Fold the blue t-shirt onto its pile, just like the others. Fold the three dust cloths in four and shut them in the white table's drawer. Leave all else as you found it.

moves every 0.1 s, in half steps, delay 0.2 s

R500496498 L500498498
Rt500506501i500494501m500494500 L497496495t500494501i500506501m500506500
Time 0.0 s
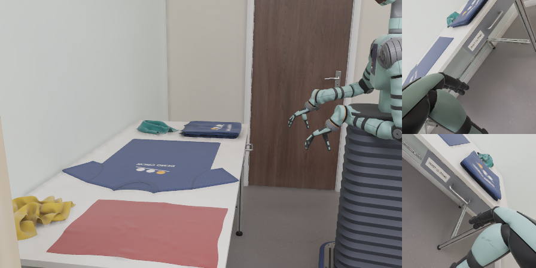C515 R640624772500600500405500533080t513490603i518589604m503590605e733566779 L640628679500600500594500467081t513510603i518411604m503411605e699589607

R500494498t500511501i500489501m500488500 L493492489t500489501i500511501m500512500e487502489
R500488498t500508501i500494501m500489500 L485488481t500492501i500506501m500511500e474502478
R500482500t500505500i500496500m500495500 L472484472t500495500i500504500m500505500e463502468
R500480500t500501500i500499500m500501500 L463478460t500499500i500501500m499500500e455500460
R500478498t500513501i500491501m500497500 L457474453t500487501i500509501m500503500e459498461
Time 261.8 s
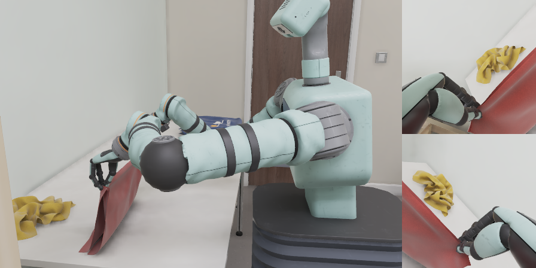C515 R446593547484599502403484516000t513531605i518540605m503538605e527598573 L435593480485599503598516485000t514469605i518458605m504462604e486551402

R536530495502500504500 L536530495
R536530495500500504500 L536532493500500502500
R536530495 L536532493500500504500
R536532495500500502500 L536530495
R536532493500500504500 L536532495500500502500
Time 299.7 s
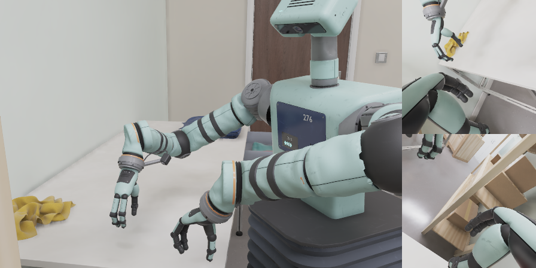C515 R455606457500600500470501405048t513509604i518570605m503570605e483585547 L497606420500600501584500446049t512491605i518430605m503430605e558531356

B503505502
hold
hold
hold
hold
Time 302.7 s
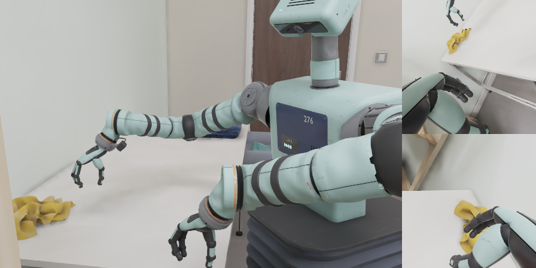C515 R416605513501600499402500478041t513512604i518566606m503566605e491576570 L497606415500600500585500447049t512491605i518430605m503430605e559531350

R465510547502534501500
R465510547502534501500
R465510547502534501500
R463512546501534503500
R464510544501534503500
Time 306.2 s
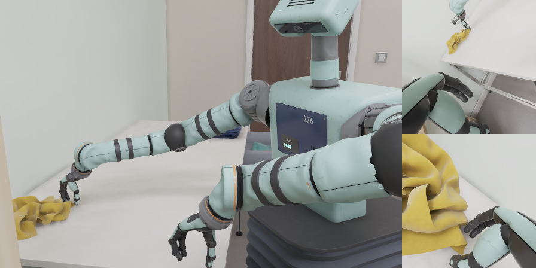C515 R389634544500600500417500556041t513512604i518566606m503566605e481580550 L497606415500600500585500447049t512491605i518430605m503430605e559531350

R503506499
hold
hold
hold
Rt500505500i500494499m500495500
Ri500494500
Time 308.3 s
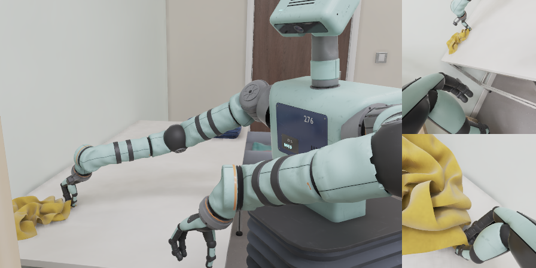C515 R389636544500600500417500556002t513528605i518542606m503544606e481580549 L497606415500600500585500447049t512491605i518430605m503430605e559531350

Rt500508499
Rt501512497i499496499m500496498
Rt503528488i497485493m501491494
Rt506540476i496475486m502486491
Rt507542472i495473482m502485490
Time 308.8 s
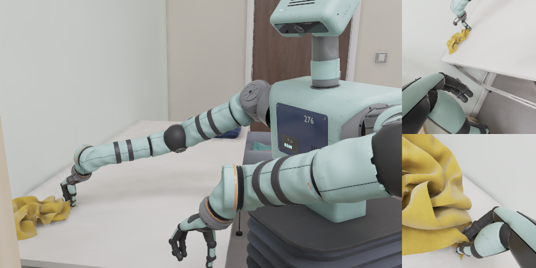C515 R389636544500600500417500556000t512532606i518541605m503539606e481580549 L497606415500600500585500447049t512491605i518430605m503430605e559531350

hold
hold
hold
R504490500
R505480498
R506460497499498502500
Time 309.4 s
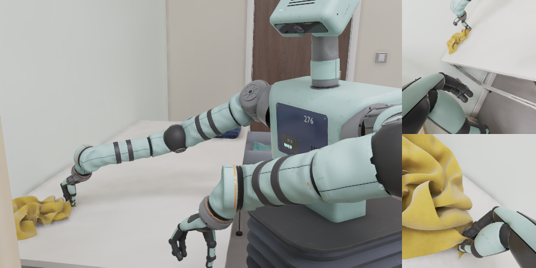C515 R389636544500600500417500556000t512534605i518540605m503538605e481580549 L497606415500600500585500447049t512491605i518430605m503430605e559531350

R508444493500494504500
R513434489
R515428485501494503500
R517426482501490507500e506484531
R519426478500488509500
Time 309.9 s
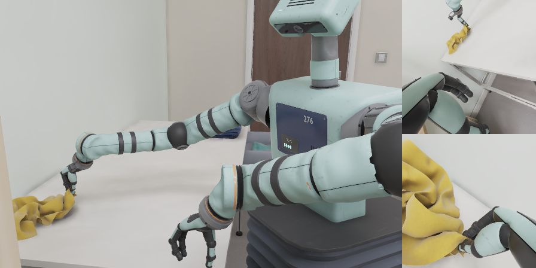C515 R391623542497600501415498553000t512534605i518540605m503538605e483580555 L497605416500600500585500447049t512491605i518430605m503430605e559531350

R523430476500488509500
R525430472500486512500
R525432471500484512500
R524430470499486511500
R524432470499486511500
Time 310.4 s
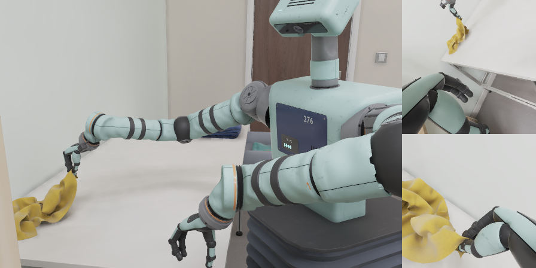C515 R396604535487599500410488542000t512535605i518539605m503538605e486576564 L497606415500600500585500447049t512491605i518430605m503430605e559531350

R524432470500486512500
R525432471500486512500
R525432471499484511500
R525434471499484511500
R525432471500486512500
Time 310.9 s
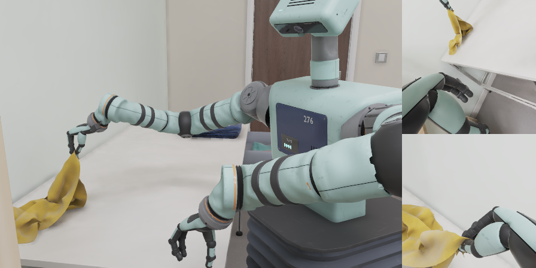C515 R402586527476597498407478530000t512535605i518539604m503538605e488573568 L497606415500600500585500447049t512491605i518430605m503430605e559531350

R525432471500486512500e494478506
R525432471500486512500i496475483e494476506
R527434472500484512500
R527434472501480514500
R529434473503478515500
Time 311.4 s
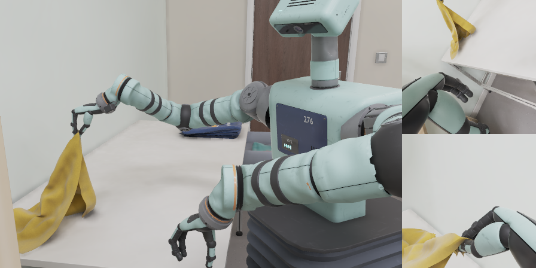C515 R408568519466594494407467517000t512535605i518539604m503538605e487568571 L497606415500600500585500447049t512491605i518430605m503430605e559532350

R531434474503478515500
R529434473503480515500
R529434473504480514500
R529434473504478514500
R531434474503478515500
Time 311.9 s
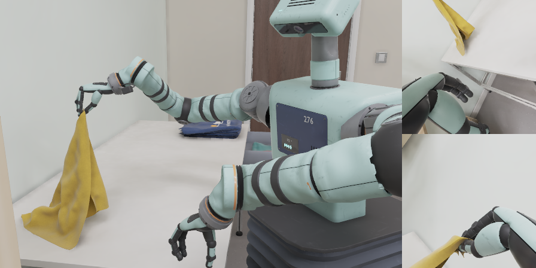C515 R416550511454588489411454498000t511535605i518539604m503538605e487562573 L497606415500600500585500447049t512491605i518430605m503430605e559531350

R531432474503478515500
R530434475503478515500
R527440476501482514500
R523450479502484513500
R517462486502488508500
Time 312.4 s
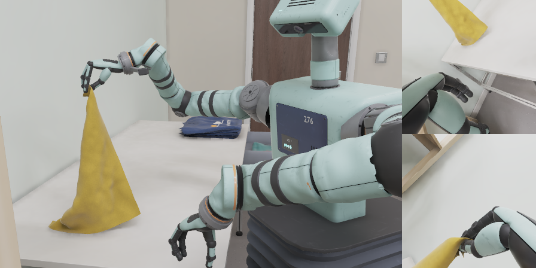C515 R423533504445582482421442479000t511535605i518539604m503538605e486556573 L497606415500600500585500447049t512491605i518430605m503430605e559531350

R511476492500492504500
R506486497
hold
hold
hold
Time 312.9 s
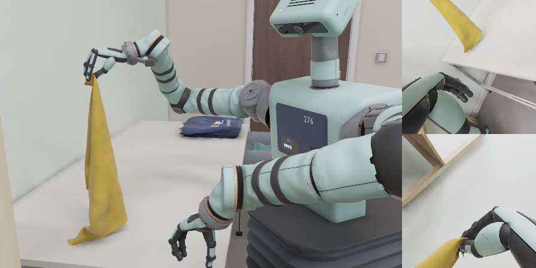C515 R426526501442579478426438472000t511535605i518539604m503538605e484553572 L497606415500600500585500447049t512491605i518430605m503430605e559531350

hold
hold
hold
R504496500
R504488500e503486504 L503488499e503500499
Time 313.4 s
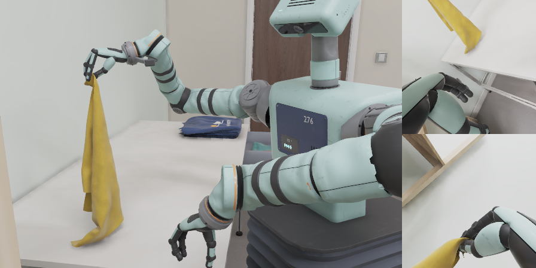C515 R426526501443579478426438472000t511535605i518539604m503538605e484553572 L497606415500600500585500447049t512491605i518430605m503430605e559531350

R506472501e512460511 L503474499e509492500
R507456499e517440514 L504460500e511480501
R509446500501498503500e516432511 L505448503499500502500e511470504
R506444501e512434507 L504444500e511466504
R502446501500500500500e508440502 L501448498e510466503
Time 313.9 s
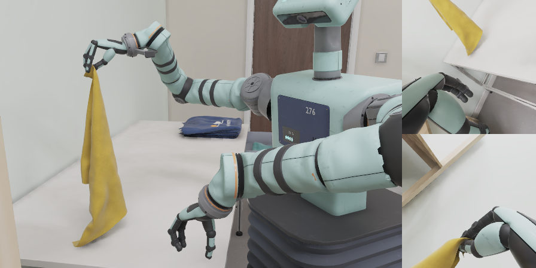C515 R426519501442579478426438472000t511535605i518539604m503538605e487544575 L497599415500600500585500447049t512491605i518430605m503430605e561529350

R499456497e504450500 L500458500e507470504
R499464497e504460500 L500466500e505474503
R503466499e506466501 L501468498e505476503
R504460500e506458501 L503460499e507472504
R504456500e506452501 L504454500e507468504
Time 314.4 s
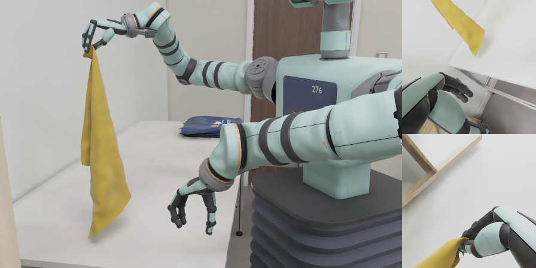C515 R426507501442578478427438472000t511535605i518539604m503538605e490528576 L497587415500600500585500447049t512491605i518430605m503430605e564520351

R503456499e504452500 L504458500e505468503
R501464498e503458499 L502464501e505476503
R500476500e505464503 L500476500e503484504
R500488500e505476503 L501488498501500498500e504498500
hold
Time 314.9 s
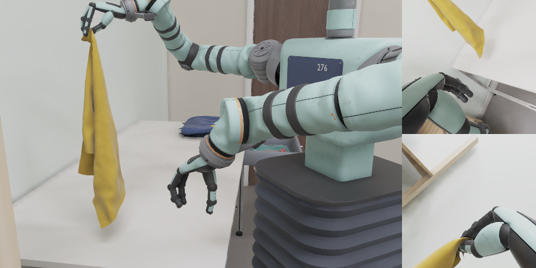C515 R426496501442578478427438472000t511535605i518539604m503538605e491516577 L497576416500600500585500447049t512491605i518430605m503430605e565512352

hold
R503494499
R503494499500500500500
hold
B500499499
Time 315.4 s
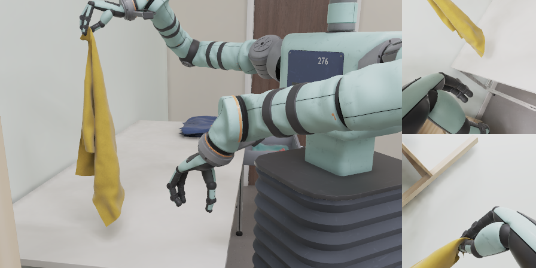C515 R425496501442579478427438472000t511535605i518539604m503538605e492513578 L497576415501600500585499447049t512491605i518430605m503430605e566511352

B498493493
B495483484
B493473474
B490464465
B487455458
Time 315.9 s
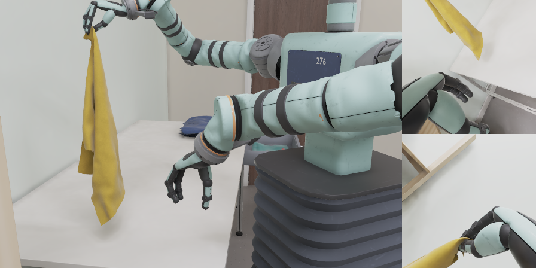C515 R426496509441579481426438474000t511535605i518539604m503538605e494513583 L494576421501600501583500444049t512491605i518430605m503430605e562511356

B485448452
B484444446
B482440442
B481437440
B481437440
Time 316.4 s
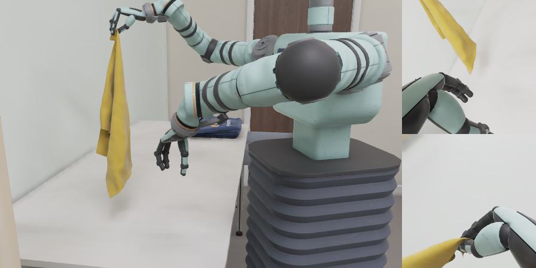C515 R431496568439579491422438488000t511535605i518539604m503538605e511512623 L483576469501600500572500430049t512491605i518430605m503430605e539511388

B481438440
B482440442
B484444447
L502498494 B485450452
B487457459
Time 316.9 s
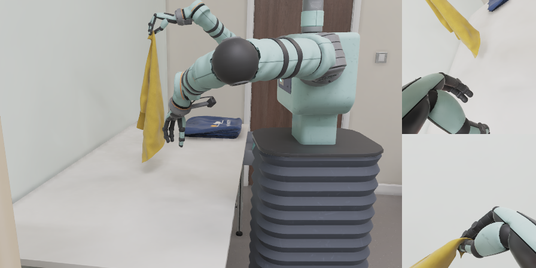C515 R454496636438579505422438506000t511535604i518539604m503538605e544513672 L481575528501600500554499416049t512491605i518430605m503430605e518511436

B490465467
B493474475
B496484484
hold
hold
